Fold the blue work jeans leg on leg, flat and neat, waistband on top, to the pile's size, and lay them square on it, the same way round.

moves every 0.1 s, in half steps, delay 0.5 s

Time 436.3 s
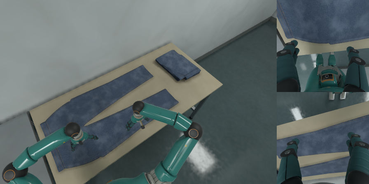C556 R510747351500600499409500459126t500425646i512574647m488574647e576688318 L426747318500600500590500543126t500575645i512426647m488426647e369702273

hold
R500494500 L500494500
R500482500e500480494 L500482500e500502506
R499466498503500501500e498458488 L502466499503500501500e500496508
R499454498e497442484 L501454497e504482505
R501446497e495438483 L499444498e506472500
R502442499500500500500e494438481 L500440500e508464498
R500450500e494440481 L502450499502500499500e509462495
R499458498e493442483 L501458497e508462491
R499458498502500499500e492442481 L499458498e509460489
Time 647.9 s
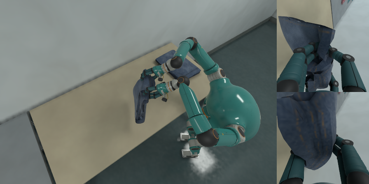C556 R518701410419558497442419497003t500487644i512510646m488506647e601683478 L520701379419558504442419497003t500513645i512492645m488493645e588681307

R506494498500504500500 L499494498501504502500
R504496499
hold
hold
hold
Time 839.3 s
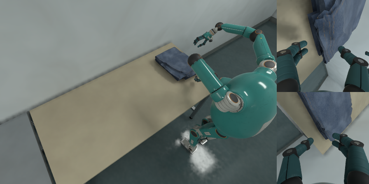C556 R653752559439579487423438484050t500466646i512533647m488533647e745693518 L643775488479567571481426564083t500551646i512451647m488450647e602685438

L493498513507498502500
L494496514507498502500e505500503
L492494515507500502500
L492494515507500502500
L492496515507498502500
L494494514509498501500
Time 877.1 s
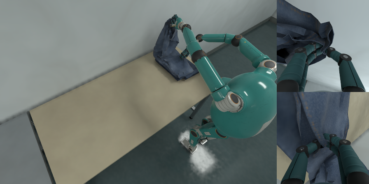C556 R617771531446578470431438462000t500495646i512508648m488507647e714705516 L581691567472524593493403523000t500509646i512492647m488494647e606678438

hold
R500500500
hold
hold
hold
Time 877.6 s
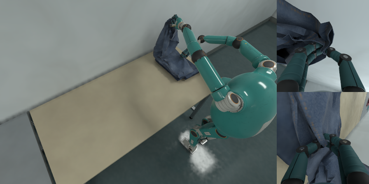C556 R617770531437569465439428467000t500496646i512508648m488507647e718710517 L581691567472524593493403523000t500509646i512492647m488494647e606678438

hold
Rt500530479i500474485m500475486
Rt500516489i500487492m500488493
Rt500487499i500513499m500513499
Rt500470501i500531500m500531500
Rt500462500i500533500m500533500
Rt500470500i500526500m500526500
Rt500485499i500512499m500512499
Rt500496500i500504500m500504500
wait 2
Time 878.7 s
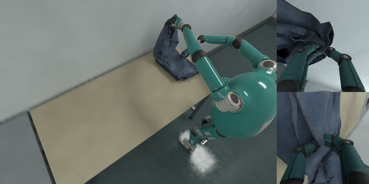C556 R616770531437569465439428467028t500479646i512524647m488523647e718710517 L581691567472524593493403523000t500509646i512492647m488494647e606678438

hold
R505500503
R508500504
R511498507
R516496510
R519494513501500497500
R521492514
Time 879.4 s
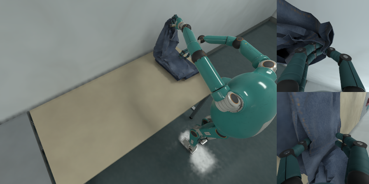C556 R617770532437569465439428467066t500458645i512542647m488541647e718710517 L581691567472524593493403523000t500509646i512492647m488494647e606678438

R523486514501500497500
R525484513503502495500
R525478513504502492500
R524472509504502492500
R521468508504502492500
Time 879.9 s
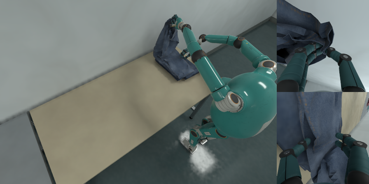C556 R621768535438570466438429466066t500458645i512542647m488541647e721709517 L581691567472524593493403523000t500509646i512492647m488493647e606678438

R521468506505502490500
R520468502505504490500
R517468501503504491500
R516468499503502491500e508462498
R516466497505502490500
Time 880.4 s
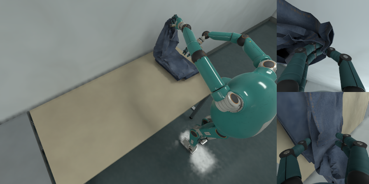C556 R628762538441575469434434465066t500458645i512542647m488541647e726703518 L581691567472524593493403523000t500509646i512492647m488493647e606678438

R515466493504502492500
R515468493504502492500
R515470493504502492500
R512472492502500493500
R510478493502500493500
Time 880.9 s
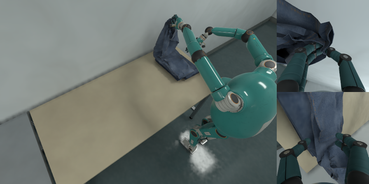C556 R633753538448582475426443464066t500458645i512541647m488541647e729693518 L581691567472524593493403523000t500509646i512492647m488493647e606678438

R506482492
R505484494501502497500
R503488495501502497500
hold
hold
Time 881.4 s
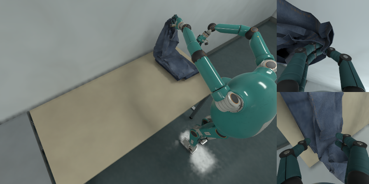C556 R637746536453586478422448464066t500458645i512541647m488541647e732686517 L581691567472524593493403523000t500509646i512492647m488493647e606678438

R502500499
hold
hold
hold
hold
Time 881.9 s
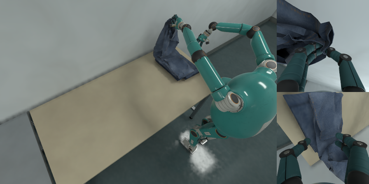C556 R637744536454587479421450464066t500458645i512541647m488541647e733684517 L581691567472524593493403523000t500509646i512492647m488493647e606678438

R504500499500502500500t500496500i500504500m500504500 L503498495
R510500499500506500500t500493500i500507500m500507500 L508498491
R518498498499508503500 L512496486498500501500
R524500497499510504500e535488498 L517498480
R530502495499514504500 L518496476498500501500e487462479
R531500492499518504500 L521498473497500499500
R537500493500520506500 L523496468497498499500
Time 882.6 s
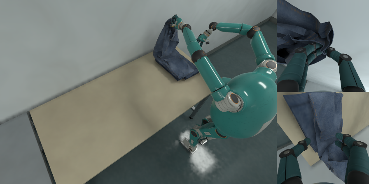C556 R638744536454586480421450465069t500456646i512543647m488543647e734684517 L581691566472524593493403523000t500509646i512492647m488493647e605676437

R539502490498522507500 L527498465496498499500
R538504488498524507500 L530496461496500499500
R535504485498522507500 L532498461496500499500e489466472
R535506483497522505500 L531500459495498497500e494466473
R532506482498522507500 L531504459493498498500e492472475
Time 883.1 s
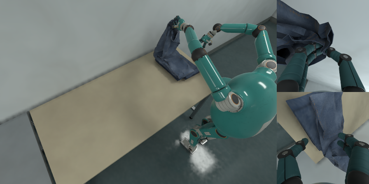C556 R645744534448585486419447476080t500451645i512548647m488548647e747681515 L586690560472526592492403525000t500509646i512492647m488493647e601667431

R526506477498522507500 L531510459e490478476
R523506474498524507500 L532516461493500498500
R521506473500524506500 L529514460493498498500
R522512470500524506500 L529522460493498498500
R522512468500524506500 L530522461493500498500
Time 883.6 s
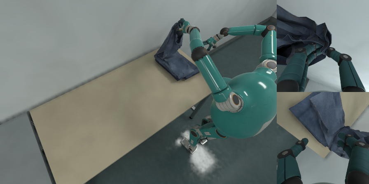C556 R655746531441581497419441495080t500451645i512548647m488548647e760678511 L594690549471530591490405529000t500509646i512492647m488493647e597659423

R522512468500524506500 L531520463e500484485
R519514467502526508500 L528520462496498499500e503484489
R520516469502526508500 L528522462493498498500
R516516472500524506500 L529524464493498498500
R513512475502520506500 L527524465493498498500
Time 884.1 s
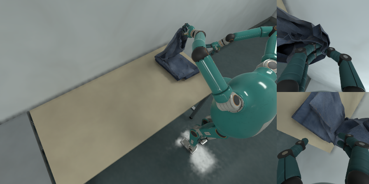C556 R661748524437577511424436513080t500451645i512548647m488548647e768676507 L602696538470536588488407534000t500509646i512492647m488493647e595655418

R512514477502518506500 L527528465493498498500
R509512482501516504500e495508504 L527528465493498498500e501494497
R506508486501512502500e493502504 L527530466493500498500e506492500
R505504488501508502500 L525530467493500498500
L523534468493498498500
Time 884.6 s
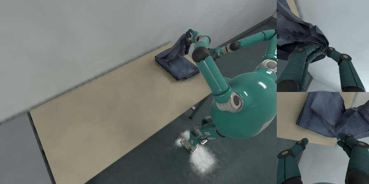C556 R666752517436572527433431528080t500451645i512548647m488548647e773680506 L610702528470541586487409539000t500509646i512492647m488493647e595653415

L524532470495498497500
L524536470495498497500
L522536470493498498500e507502508
L523536472e509500510
L523536472496500499500
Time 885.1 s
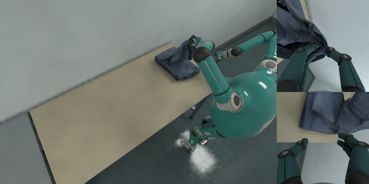C556 R668754513438570535439428534080t500451645i512548647m488548647e771682507 L617711519470547583484412544000t500508646i512492647m488493647e595652415

L521538473496500499500
R500500500 L518534476496500499500
L515530481497500499500
L514528483497500499500
L510524486e505506509
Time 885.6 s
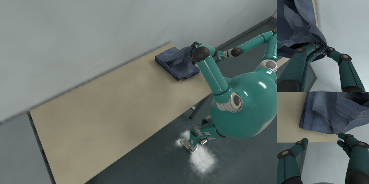C556 R668754513438570535439428534080t500451645i512548647m488548647e772682507 L623721511470551581482414548000t500508646i512492647m488493647e596654418

L509520489497500499500e507504508
L506514492
L504514492
hold
hold
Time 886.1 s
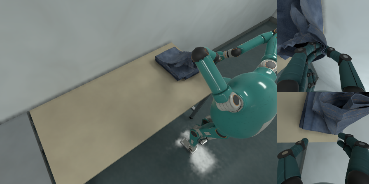C556 R668754513438570535439428534080t500451645i512548647m488548647e772682507 L627730505470554579481416550000t500508646i512492647m488493647e596657421

hold
hold
hold
hold
hold
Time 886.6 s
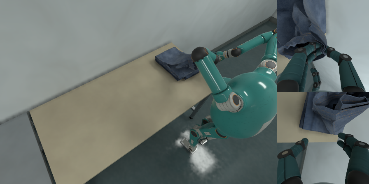C556 R668754513438570535439428534080t500451645i512548647m488548647e772682507 L628733504470554579481416551000t500508646i512492647m488493647e596658422

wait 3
L503506497
L506512494
L509518489
L510522486
L512528486e507514515
L514532485e510516518
L514534485e508520519
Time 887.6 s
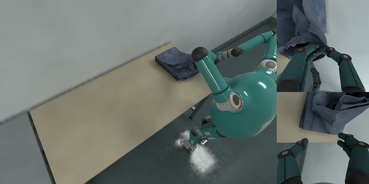C556 R668754513438570535439428534080t500451645i512548647m488548647e772682507 L628734503470555578481416551000t500508646i512492647m488493647e597659422

L512538486e504524520
L510536486e506524519
L510536486e506528519
L510534486502500499500e508528519
L510536486e510530520
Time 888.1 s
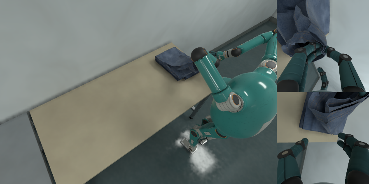C556 R668754513438570535439428534080t500451645i512548647m488548647e771682507 L632741500471554579481416551000t500508646i512492647m488493647e598663427

L509536489
L506530492501500502500
L505522494
L503516495
L501508497
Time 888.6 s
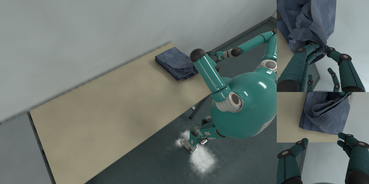C556 R668754513438570535439428534080t500451645i512548647m488548647e771682507 L635752496471554579481416550000t500508646i512492647m488493647e600671432

hold
hold
hold
hold
hold
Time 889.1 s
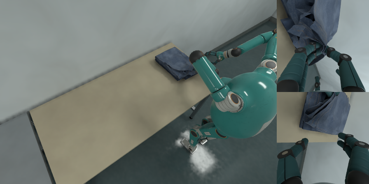C556 R668754513438570535439428534080t500451645i512548647m488548647e771682507 L636758494470553579481415550000t500508646i512492647m488493647e601676434

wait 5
L502506499
L503512497
L505520494
L505524494e507518510
L505528494e510522512
L506530494e508524512
L505530494e507526510
L505530496e505528509
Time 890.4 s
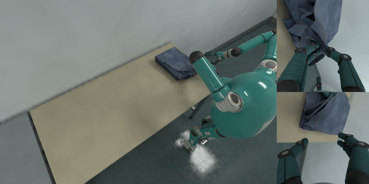C556 R668754513438570535439428534080t500451645i512548647m488548647e771682507 L636760494470553579481415550000t500508646i512492647m488493647e601678435

L505528496e507526508
L505530496e507526508
L503522497e504520507
L500514500e501514504
L500508500e501508502
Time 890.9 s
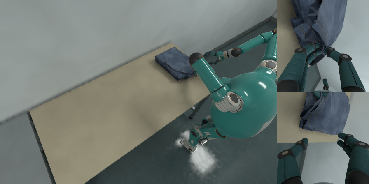C556 R668754513438570535439428534080t500451645i512548647m488548647e772682507 L638768492470553579482415550000t500508646i512492647m488493647e603685438

Le502500499
hold
hold
hold
hold
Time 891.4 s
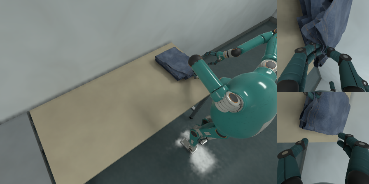C556 R668754513438570535439428534080t500451645i512548647m488548647e772682507 L638774492470553579482415550000t500508646i512492647m488493647e604690440

hold
L500500500
Lt500472483i500522488m500521489
L499496503t500491493i500505495m500503496
L499494504499502498500t500515499i500485499m500483499
L499494503t500524500i500478500m500477500
L498496501497504499500t500527500i500475500m500475500
L500496500t500516500i500485500m500485500
L501496497497502499500t500505500i500495500m500495500
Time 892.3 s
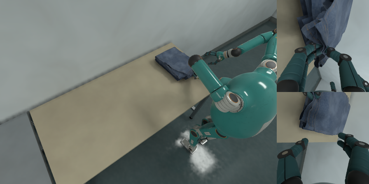C556 R668754513438570535439428534080t500451645i512548647m488548647e771682507 L638773492470553579482415550000t500508646i512491647m488492647e604689440

L503498497497502499500
L503496495497502499500
L503496495496502499500t500499500
L503496495496504499500
L504498492496504499500
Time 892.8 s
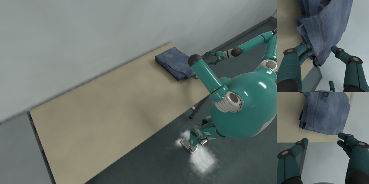C556 R668754513438570535439428534080t500451645i512548647m488548647e772682507 L638772492473555579482416552049t500534645i512468646m488468646e602687438

L503498491496502499500
L505496490496502499500
L505496490495502497500e501486497
L505498488495502497500
L505500488493502498500
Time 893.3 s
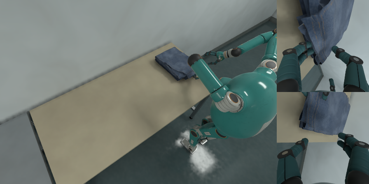C556 R668754513438570535439428534080t500451645i512548647m488548647e772682507 L639771490476558578483418555047t500533645i512469647m488469647e601685437

L503500491493502498500
L503500491493504498500
L503500489493504498500
L501500489493502498500
L500500492493502498500
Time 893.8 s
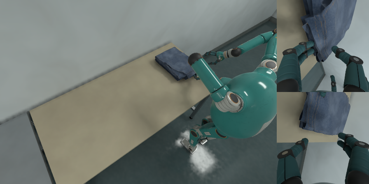C556 R668754513438570535439428534080t500451645i512548647m488548647e772682507 L641771487478562575482422560047t500533645i512469647m488469647e601682437

L500500494
hold
L500500500498500501500
hold
hold
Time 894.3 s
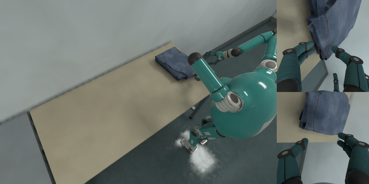C556 R668754513438570535439428534080t500451645i512548647m488548647e772682507 L641771485481567572482426564047t500533645i512469647m488469647e599680435

R500496500t500492500i500508500m500508500 L499496498t500509500i500491500m500491500
R498492501497502499500t500482500i500516500m500517500 L497490499497500499500t500517500i500483500m500483500
R497490503497504497500t500476500i500523500m500524500 L497482499t500524500i500476500m500476500
R495488504497504497500t500481500i500515500m500515501 L495478497497500499500t500527500i500473500m500473500e498470488
R495484504496504495500t500489499i500511499m500511499 L493474498496500499500t500528500i500472500m500472500
